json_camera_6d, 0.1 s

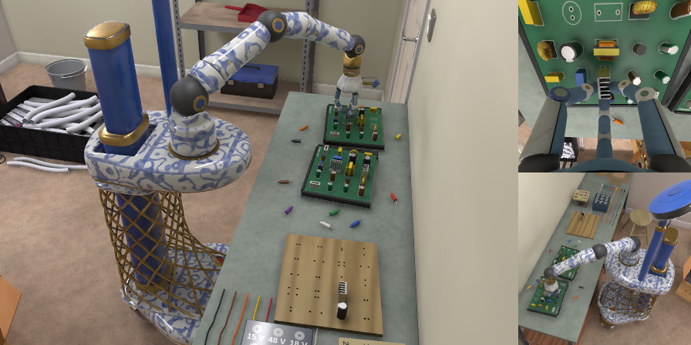R 329 -232 1726, 3 79 61, -65 48 -59, 15, tips 0 -17 146, 14 7 146, -12 6 146. Base. Camera 940, 0 -79 -61
{"arm": {"position": [0.329, -0.232, 1.726], "rotation": [0.760, 0.383, -0.526, -0.650, 0.479, -0.590], "gripper": 0.015, "thumb": [0.000, -0.017, 0.146], "index": [0.014, 0.007, 0.146], "middle": [-0.012, 0.006, 0.146]}, "base": [0.000, 0.000, 0.000]}

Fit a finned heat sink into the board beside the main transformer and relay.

{"arm": {"position": [0.329, -0.228, 1.728], "rotation": [0.760, 0.382, -0.526, -0.649, 0.482, -0.588], "gripper": 0.000, "thumb": [0.001, -0.006, 0.140], "index": [0.004, -0.003, 0.139], "middle": [-0.008, 0.002, 0.143]}, "base": [0.000, 0.000, 0.000]}
